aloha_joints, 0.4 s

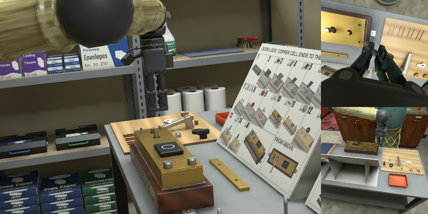R joints 98 35 85 114 -84 -88 -99, 645 -33 137, 0 0 -100, 6 100 -1, 13. Torso joints 634. Camera 510 -1206 381, 12 97 -21, 99 -14 -8
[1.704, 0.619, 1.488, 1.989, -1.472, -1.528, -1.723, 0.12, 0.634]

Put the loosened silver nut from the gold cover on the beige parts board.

[1.672, 0.526, 1.459, 1.939, -1.512, -1.484, -0.915, 0.08, 0.638]
